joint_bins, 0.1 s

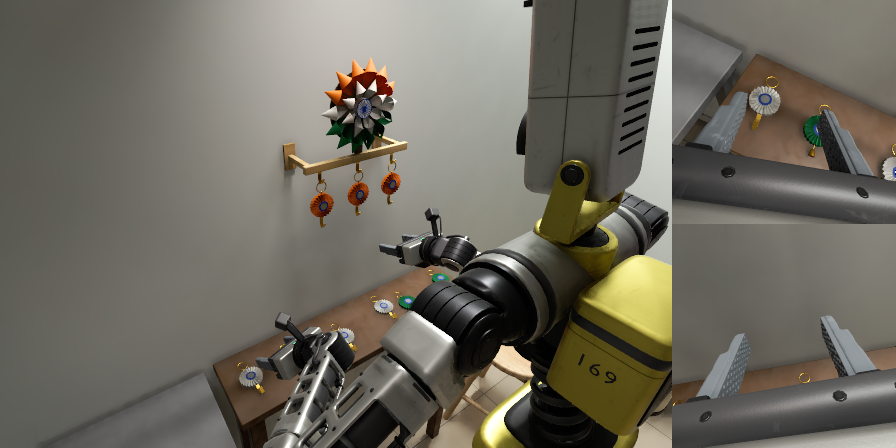R joints 10 7 -42 126 -33 -75 -141, 465 -63 249, 93 1 -36, 1 -100 0, 68. L joints -6 63 -31 130 -10 -65 -99, 410 319 139, 79 22 -57, 26 -97 0, 68. Torso joints 461. Camera -160 530 801, 72 -47 -50, -55 -83 -1

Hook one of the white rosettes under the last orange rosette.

129 124 133 121 139 122 123 158 128 128 128 128 128 128 128 158 128
